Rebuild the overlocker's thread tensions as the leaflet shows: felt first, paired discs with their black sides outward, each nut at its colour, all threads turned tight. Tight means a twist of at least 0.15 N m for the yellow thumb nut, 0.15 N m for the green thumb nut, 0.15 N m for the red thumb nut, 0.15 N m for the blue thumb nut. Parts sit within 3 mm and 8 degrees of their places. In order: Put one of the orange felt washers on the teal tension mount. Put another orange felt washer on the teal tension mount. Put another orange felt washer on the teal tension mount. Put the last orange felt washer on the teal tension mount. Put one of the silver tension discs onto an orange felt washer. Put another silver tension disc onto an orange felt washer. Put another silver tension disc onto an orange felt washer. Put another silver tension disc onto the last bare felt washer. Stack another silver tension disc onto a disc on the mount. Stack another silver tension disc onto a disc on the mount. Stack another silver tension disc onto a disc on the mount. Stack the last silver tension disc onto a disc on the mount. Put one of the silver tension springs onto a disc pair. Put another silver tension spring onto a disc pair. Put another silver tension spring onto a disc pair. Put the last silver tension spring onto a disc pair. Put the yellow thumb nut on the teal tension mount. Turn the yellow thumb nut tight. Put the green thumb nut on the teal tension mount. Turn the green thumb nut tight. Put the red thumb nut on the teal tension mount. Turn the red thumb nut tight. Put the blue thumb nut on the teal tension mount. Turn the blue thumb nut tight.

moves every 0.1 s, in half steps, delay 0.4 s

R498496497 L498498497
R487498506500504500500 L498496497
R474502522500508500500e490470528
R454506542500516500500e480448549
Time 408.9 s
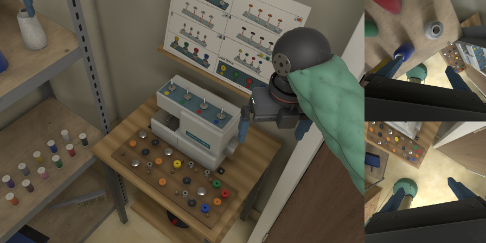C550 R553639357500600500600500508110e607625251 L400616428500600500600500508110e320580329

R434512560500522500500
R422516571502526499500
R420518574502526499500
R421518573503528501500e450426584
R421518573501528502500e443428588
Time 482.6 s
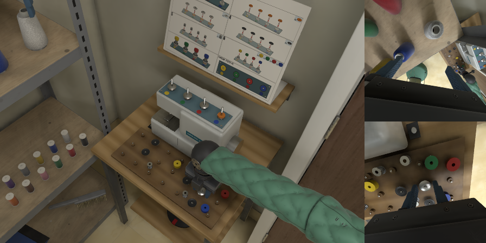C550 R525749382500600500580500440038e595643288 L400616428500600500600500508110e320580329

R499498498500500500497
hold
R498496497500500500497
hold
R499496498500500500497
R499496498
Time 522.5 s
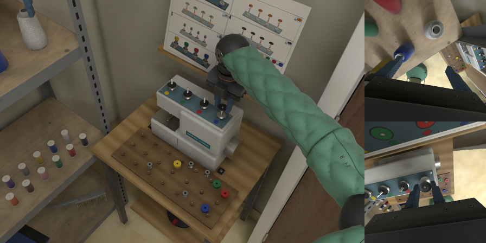C550 R538689421500600500580500440028e585624302 L400616428500600500600500508110e320580329

R499532498
R499524498
hold
R498500497
hold
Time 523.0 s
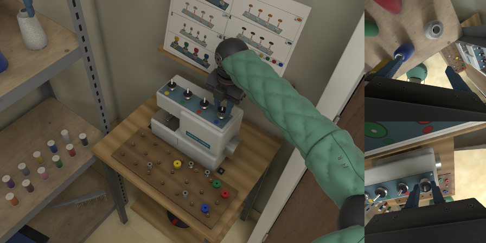C550 R538693421500600500580500440028e585626303 L400616428500600500600500508110e320580329

hold
R499496498500500500510
R499496498500500500507
hold
hold
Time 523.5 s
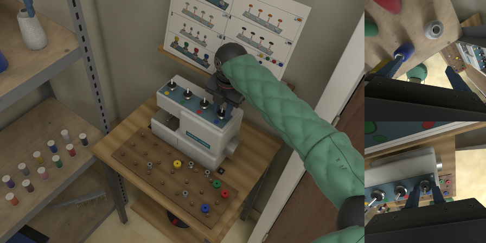C550 R538696421500600500580500440028e585627303 L400616428500600500600500508110e320580329

R491490489
R481484474
R461478459e501492497
R438476445e501492497
R415480444e494492506
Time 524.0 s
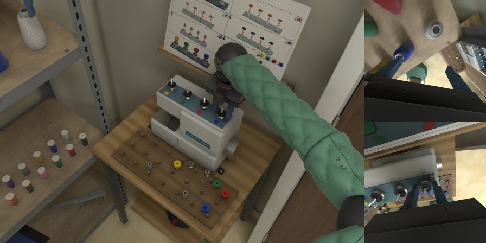C550 R538696421500600500580500440035e585627303 L400616428500600500600500508110e320580329

R403496451e484496523
R398512465e475498535
R399528473e467506548
R400542482e461506554
R404552489
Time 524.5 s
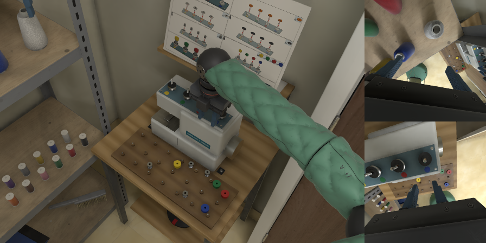C550 R524691410501600501580500440035e587625299 L400616427500600500600500508110e320579329

R412562493
R421570497
R430580499e451530561
R438588500e452532558
R451592501e458536549
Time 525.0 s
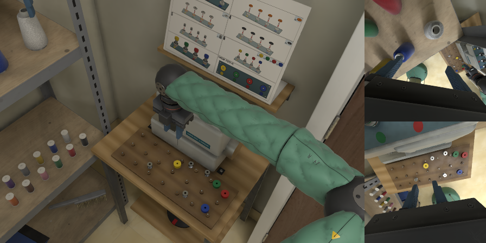C550 R499702405501600500580500440035e580625308 L400616428500600500600500508110e320580329

R464592500e464540540
R476586497e467540536
R485574495
R491556497
R496542498
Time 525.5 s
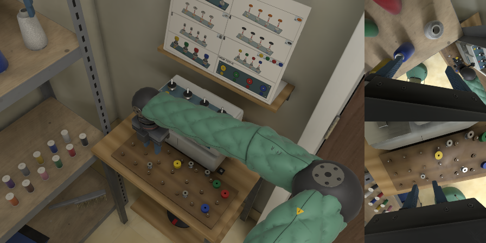C550 R484722405501600500580499440035e571631320 L400616428500600500600500508110e320579329

R499524498
R499510498
hold
hold
hold
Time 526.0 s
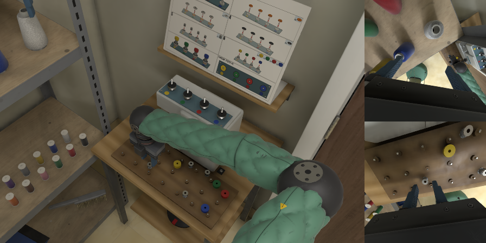C550 R480741405500600500580500440035e567639325 L400616428500600500600500508110e320579329

R499506498500500500491
R499518498
R498532497
R498536497e482522517
R499524498e480516518
R499506498
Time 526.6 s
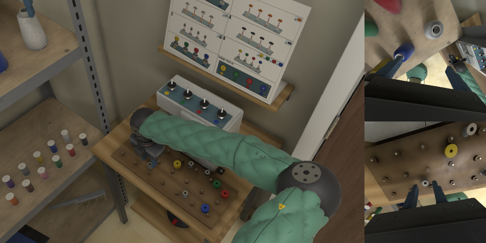C550 R480743405500600500580500440035e567640325 L400616428500600500600500508110e320579329

hold
hold
R499496498500500500493
hold
R499498498500500500493
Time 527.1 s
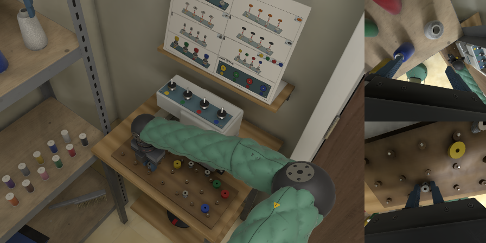C550 R480750405500600500580500440026e565642326 L400616428500600500600500508110e320580329

R499496498500500500493
R499496498500500500493
hold
R498494497
R498478497
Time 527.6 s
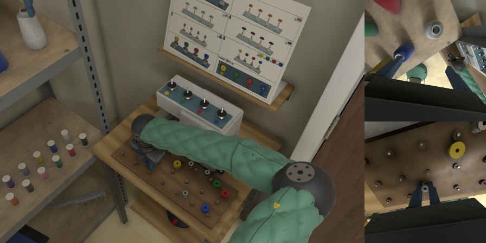C550 R480750405500600500580500440016e565642326 L400616428500600500600500508110e320579329

R499456498
R498426504
R496404508e495468503
R497392514e492462506
R499390520e488464508
R502394525e489466505
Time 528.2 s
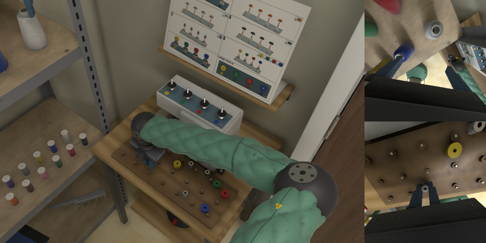C550 R480746405500600500580500440015e566641325 L400616428500600500600500508110e320579329

R503394529e483470511
R505396533e482470512
R508398538e480470513
R511404543e475472517
R514404551e469476523
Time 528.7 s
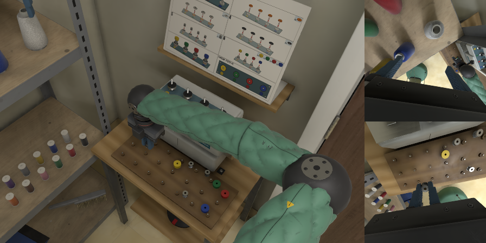C550 R480723409500600500580500440015e567630324 L400616427500600500600500508110e320579329

R520408559e466478525
R526416564e460484531
R532432570e455488534
R536446577e450494540
R539470577e450506540
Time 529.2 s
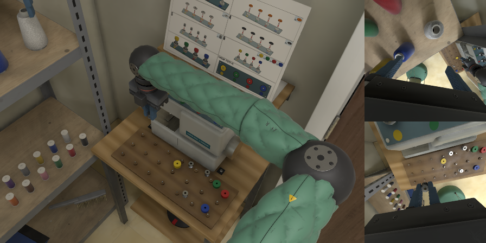C550 R483695421500600500580500440015e564621325 L400616428500600500600500508110e320579329

R539492570e451516542
R535512556
R526520540
R518522524
R512514514
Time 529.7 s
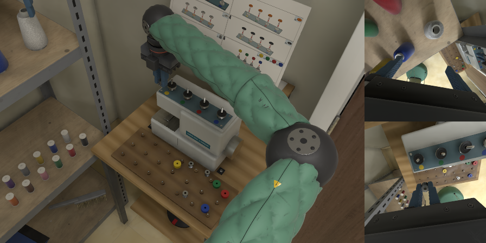C550 R492680440499600499580500440015e556617330 L400616428500600500600500508110e320579329

hold
hold
hold
R498500497
R498504497
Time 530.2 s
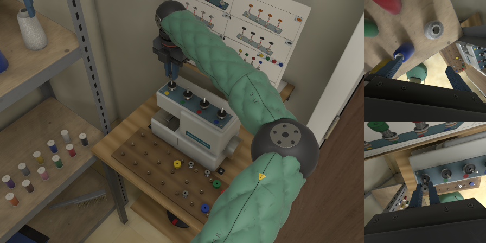C550 R498685451500600500580500440015e552620334 L400616428500600500600500508110e320579329

R498508497
R498508497
R498504497
hold
hold
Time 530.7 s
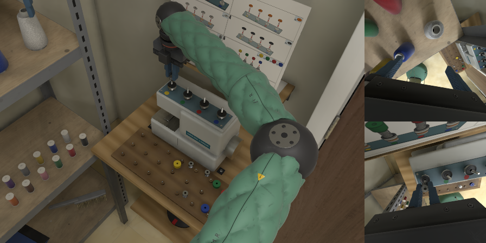C550 R498686451500600500580500440015e552621334 L400616428500600500600500508110e320579329

R498510497
R499524498
R499526498
R499518498e479514516
R498508497
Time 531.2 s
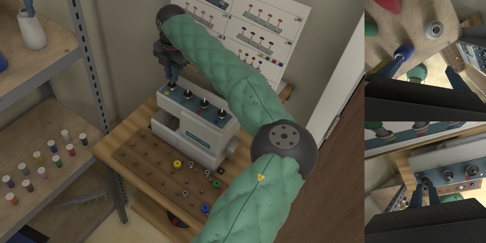C550 R498688451500600500580500440015e552622335 L400616428500600500600500508110e320579329

hold
hold
hold
R499496498500500500511
hold
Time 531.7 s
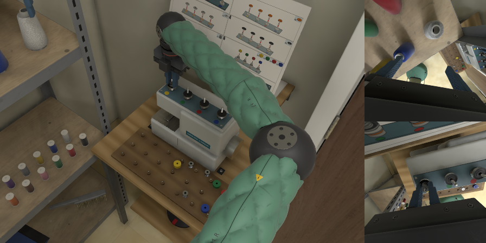C550 R498693451500600500580500440015e552623335 L400616428500600500600500508110e320579329

hold
R498496497
R496494493
R487488480
R475480459
R470478429
